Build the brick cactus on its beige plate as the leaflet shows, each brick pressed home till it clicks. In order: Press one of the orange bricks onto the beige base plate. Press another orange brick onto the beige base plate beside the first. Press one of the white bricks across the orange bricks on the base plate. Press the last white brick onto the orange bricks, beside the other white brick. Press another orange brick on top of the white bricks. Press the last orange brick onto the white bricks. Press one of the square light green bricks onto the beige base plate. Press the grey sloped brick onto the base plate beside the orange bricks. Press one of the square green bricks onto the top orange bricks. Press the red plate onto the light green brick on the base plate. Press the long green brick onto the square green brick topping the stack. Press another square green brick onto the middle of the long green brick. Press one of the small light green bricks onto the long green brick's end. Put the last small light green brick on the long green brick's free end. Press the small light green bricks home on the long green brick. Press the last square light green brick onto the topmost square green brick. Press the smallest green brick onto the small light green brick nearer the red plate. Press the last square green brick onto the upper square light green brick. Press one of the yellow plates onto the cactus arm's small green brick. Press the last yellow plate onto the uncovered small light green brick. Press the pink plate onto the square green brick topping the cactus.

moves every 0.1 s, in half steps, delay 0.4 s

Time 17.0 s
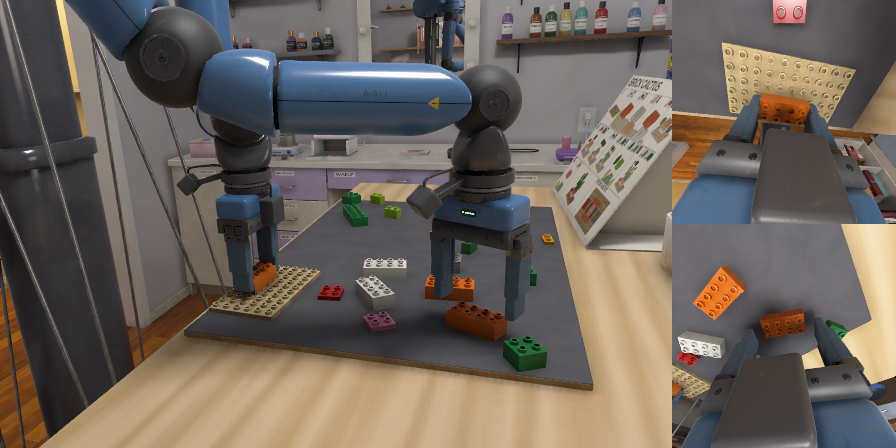C517 R539570393500600500571500430082e464498390 L469573428500600500463500407062e446511502

R509538496 L502538502
R509532496 L502528502
R509520496 L502518502
R508512499 L502512500
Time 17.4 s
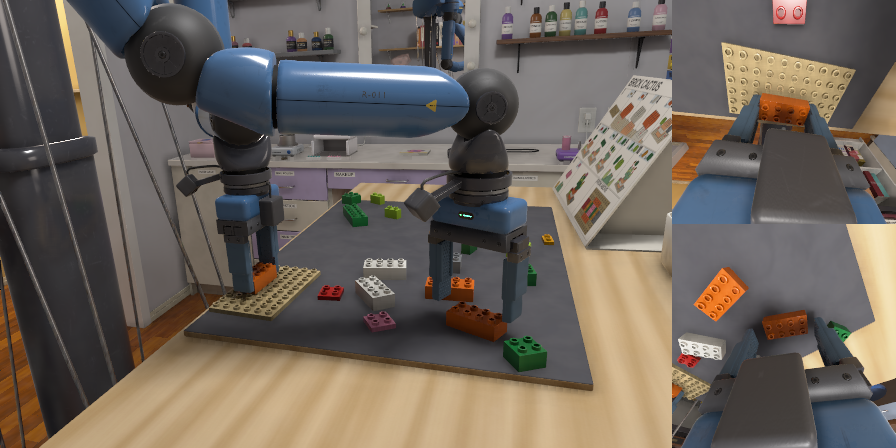C517 R539572394500600500571500430082e465497390 L469574428501600500463500407063e446511502

L502508500
hold
L502506500
R506506499
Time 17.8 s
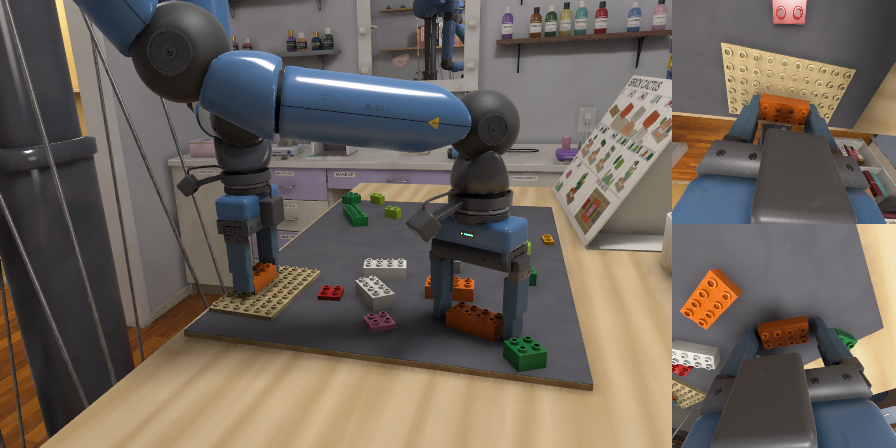C517 R539576393500600500571500430082e466497390 L469574428500600500462500407062e446511502

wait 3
L502504500
L502502500
L504502501
hold
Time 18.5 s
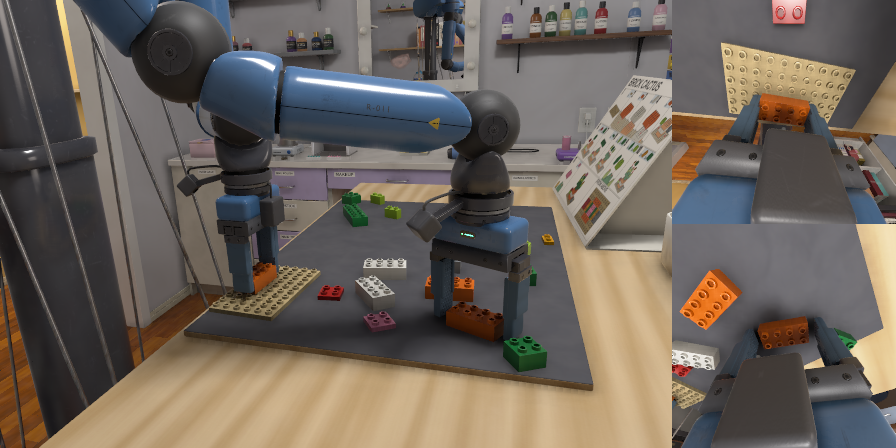C517 R539576393500600500571500430082e466497390 L469574428500600500462500407062e446511502

L504504499
L504506499
hold
L502506500
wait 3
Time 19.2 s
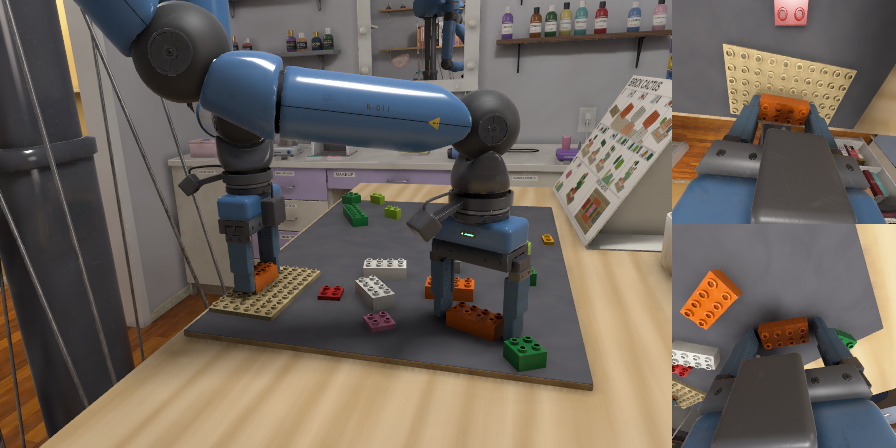C517 R539576393500600500571500430082e466497390 L469574428500600500462500407062e446511502

hold
hold
L502504500
L502502500
L502502498
hold
L504504497
L504506497
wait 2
L504504499
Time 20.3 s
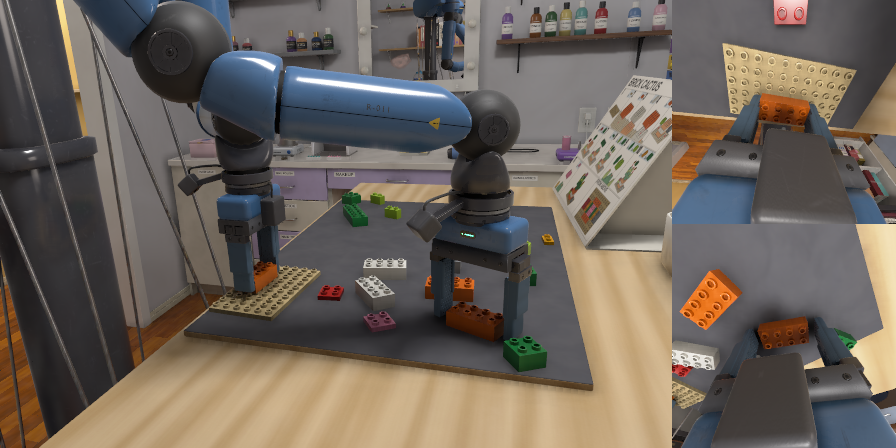C517 R539576393500600500571500430082e466497390 L469574428500600500462500407062e446511502

L504504501
L502504502
L500504502
L498504500
L499504496
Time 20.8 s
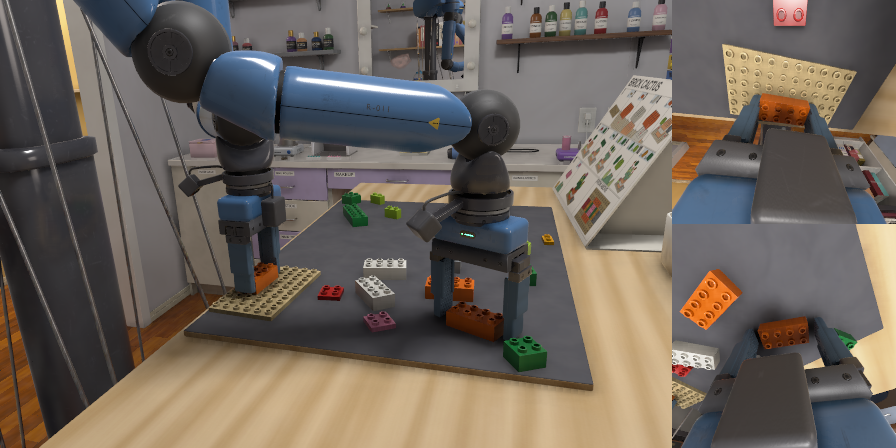C517 R539576393500600500571500430082e466497390 L469574428500600500462500407062e446511502

L502506498
L504506497
hold
L504506499
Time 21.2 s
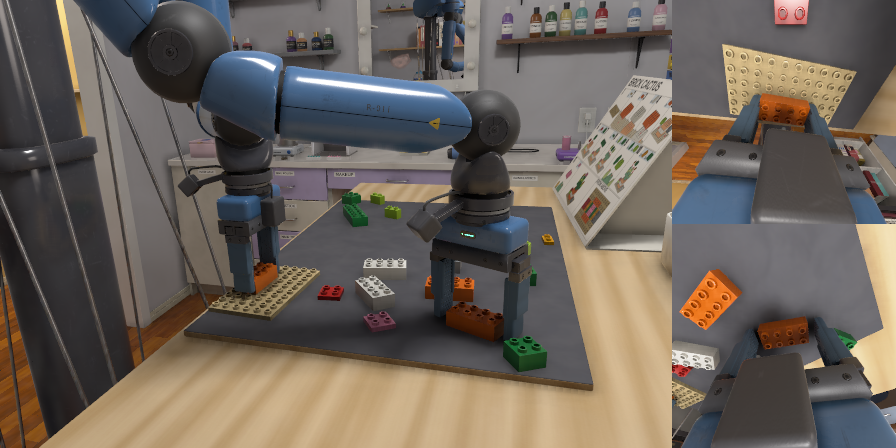C517 R539576393500600500571500430082e466497390 L469574428500600500463500407062e446511502

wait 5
L504514499
L504522499
L502530500
L502536500
hold
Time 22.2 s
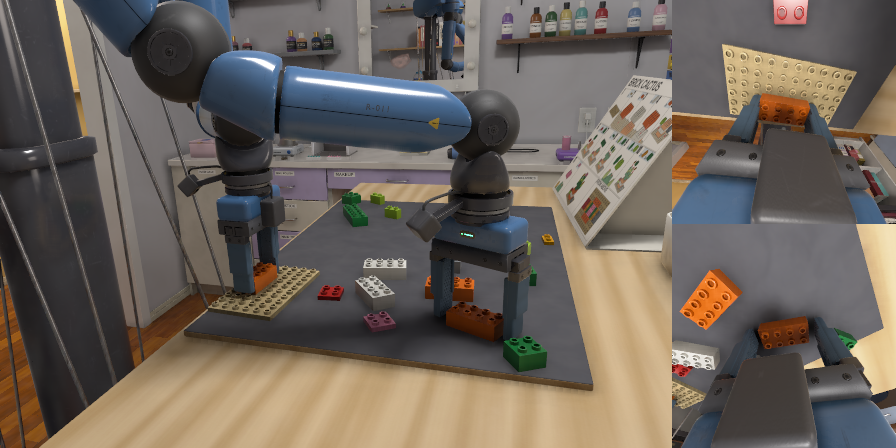C517 R539576393500600500571500430082e466497390 L469574428500600500463500407062e446511502

hold
L504524499
L502516500
L502510500
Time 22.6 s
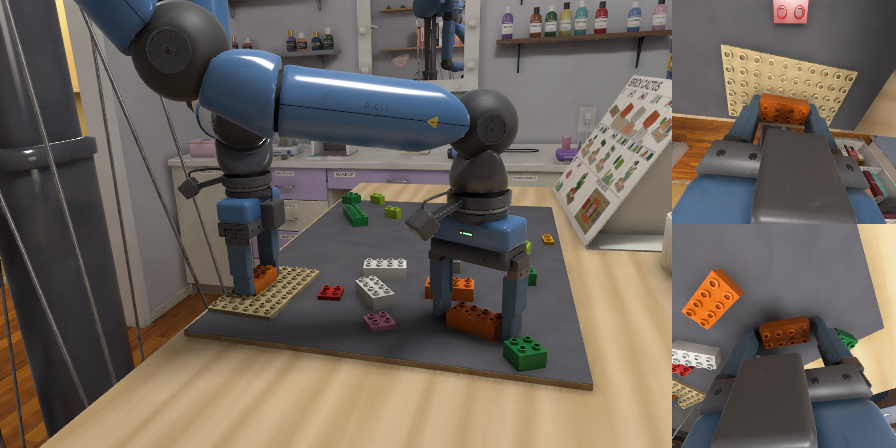C517 R539576394500600500571500430082e466497390 L469575428500600500463500407062e446511502

L502504500
hold
hold
R506506499498500500460 L504504499500500500513
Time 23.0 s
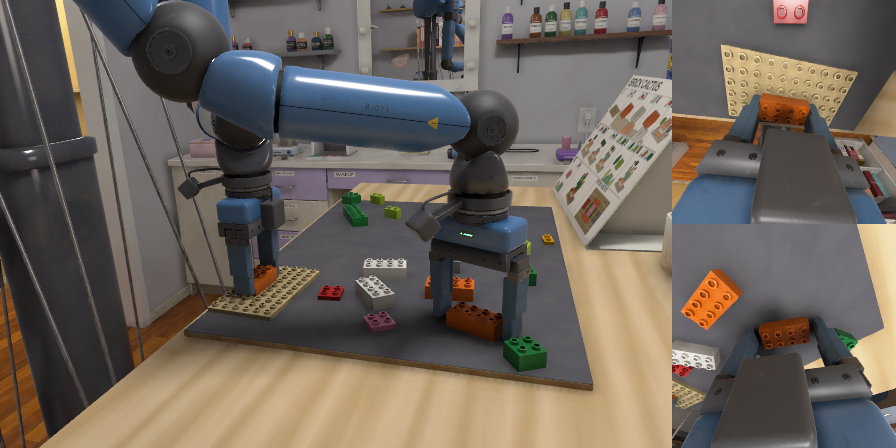C517 R539576393500600500571500430082e466497390 L469575428500600500463500407062e446511502

R506506499498500500460
R506506501500500500460
R506508501500500500460 L502504500
R506508499500500500460
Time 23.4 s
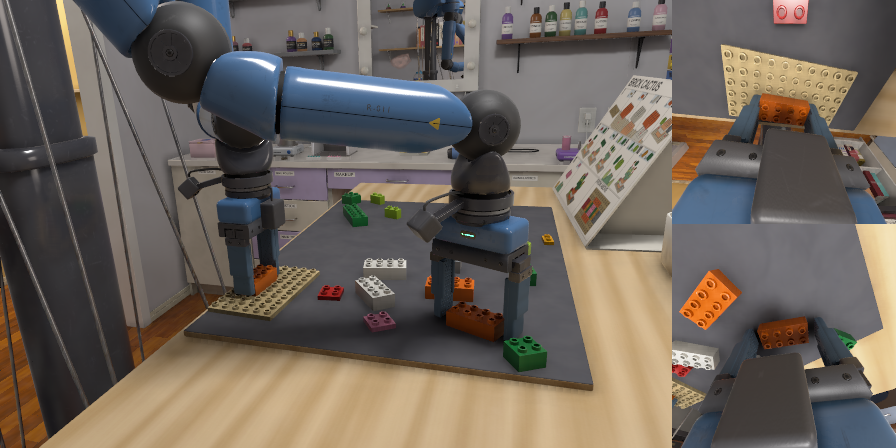C517 R539576393500600500571500430082e466497390 L469575428500600500462500407062e446511502

R506508499500500500490
R506508499500500500490 L504500497
R506508499500500500490 L504488497
R504506499 L506472501
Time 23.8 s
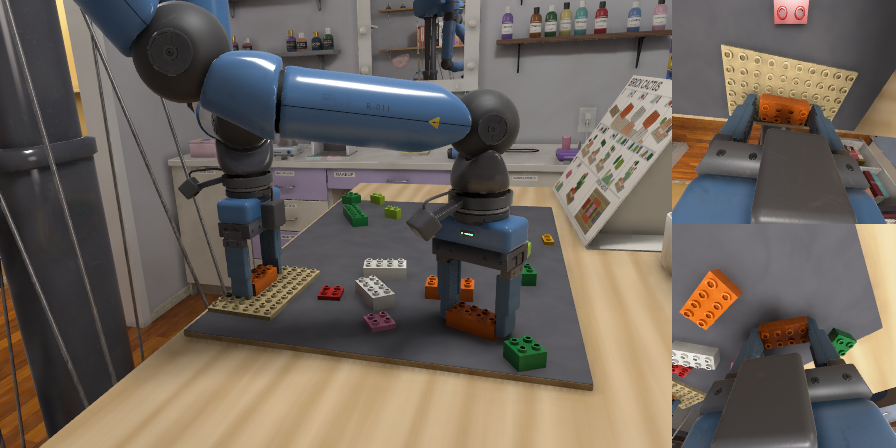C517 R539576393500600499571499430063e466497390 L469575428500600500463500407075e446511502

R495498505500502500500 L521460515500494502500
R482486511500506500500 L542458531500488502500
R458478524500520500500 L564472550502478500500
R437474534500536502500 L578488563502468500500
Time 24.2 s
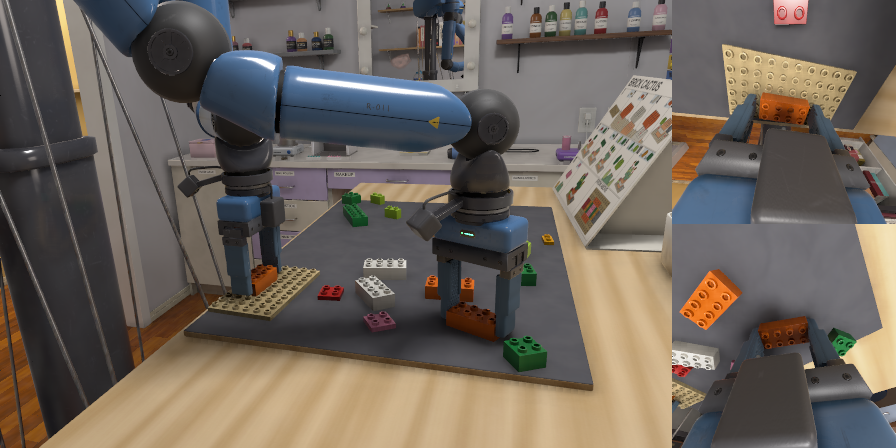C517 R539576393500600499571499430062e465497390 L469572428500600500462500407075e446511503

R420478543500544502500 L585498568502466500500
R413482546500550500500 L587502568502466498500
R409488547502552500500 L587504568502464498500
R409492547502552502500 L587506566502464500500
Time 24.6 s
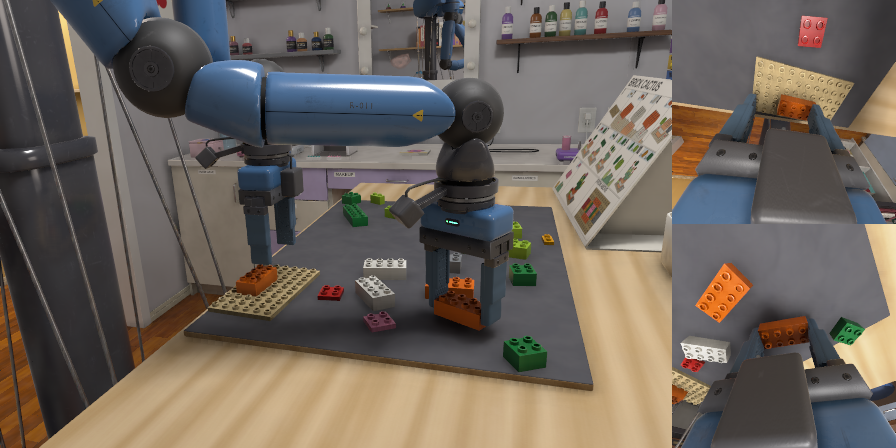C517 R532571397501600499563499422062e454503392 L480564436499600500475500403075e441511504

R409496547500552502500 L580508559502468500500
R409500549500552502500 L570508550502474498500
R407502549502552502500 L551506538502480498500
R407504547502552502500 L532504523502488500500
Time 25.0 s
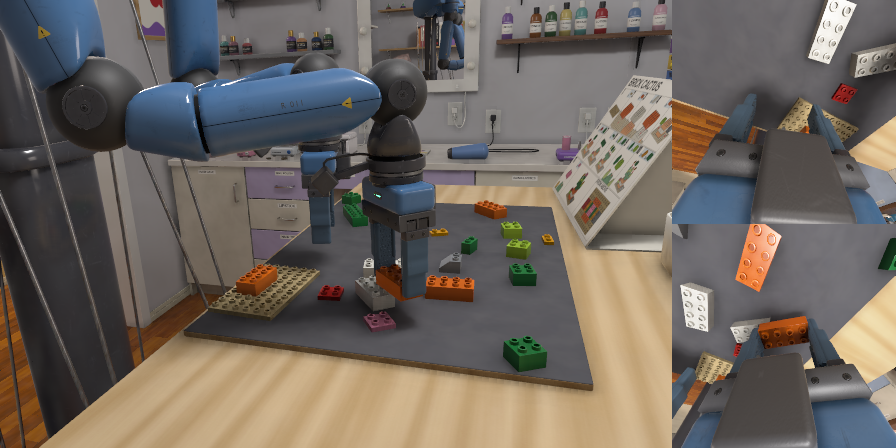C517 R512567407501600500530499405062e434510393 L498564452499600500501500400075e439511499

R416508543500548500500 L516504509
R429512537500540500500
R450514525502530502500 L504506499
R470512515502518502500
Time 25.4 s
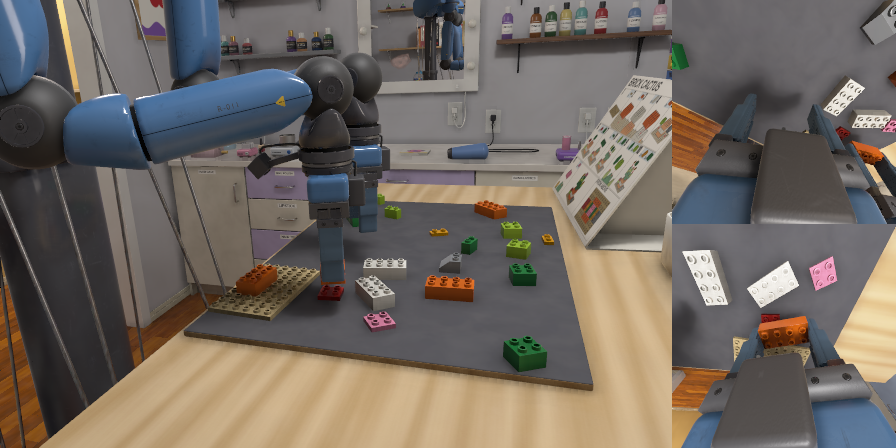C517 R494565416500600499496499400062e421512391 L510564461499600500518500402075e441511495

R489508508500508502500 L504504499
hold
hold
hold
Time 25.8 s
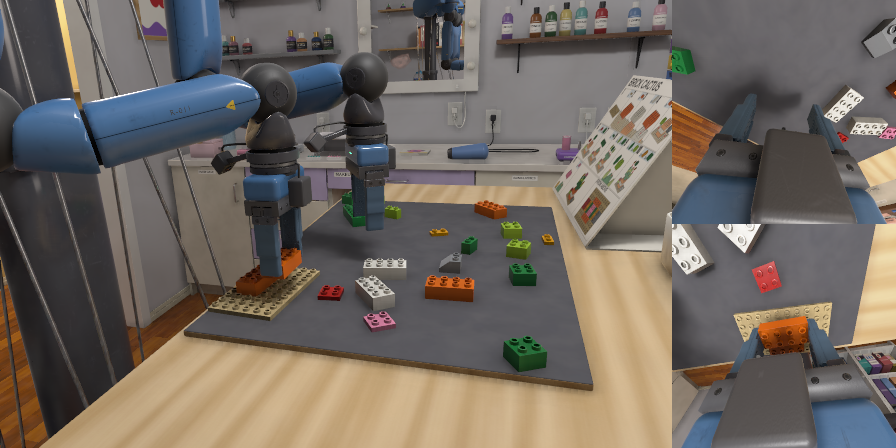C517 R478567424501600499466500406062e410512386 L511564463499600500520500402075e443512495

hold
hold
R502504498
hold
